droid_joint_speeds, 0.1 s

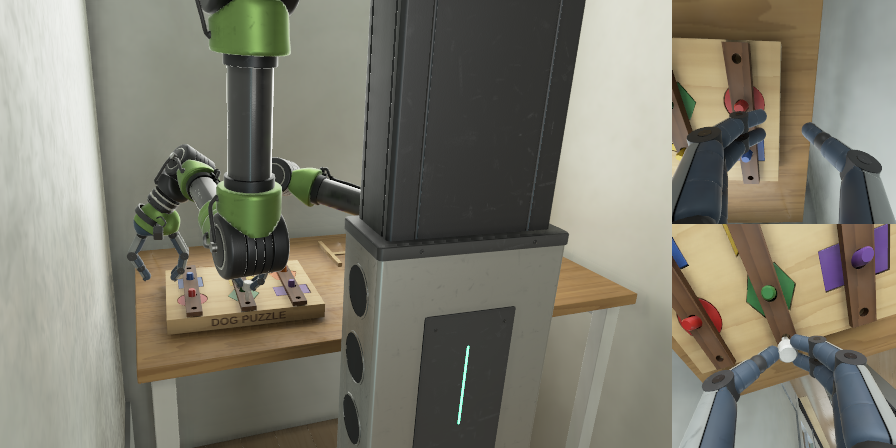R joints -52 8 93 17 -64 154, 362 189 95, -1 0 -100, -25 -97 0, 11, tips 0 -13 144, 12 15 146, -12 16 146. L joints 11 -4 108 -38 -91 -110, 432 358 102, 1 0 -100, 7 100 0, 39, tips 0 29 146, 12 -27 147, -12 -27 147. Torso joints 716. Base. Camera -674 341 563, 90 -30 -31, -30 -95 4

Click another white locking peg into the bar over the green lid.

[-0.02, 0.13, -0.17, -0.04, -0.17, 0.02, 1.00, 0.000, 0.000, 0.000, 0.000, 0.000, 0.000, 0.000, 0.000, 0.000, 0.00, 0.00, 0.00, 0.00, 0.00, 0.00, 0.69, 0.000, 0.000, 0.000, 0.000, 0.000, 0.000, 0.000, 0.000, 0.000, 0.000, 0.000, 0.000, 0.00]
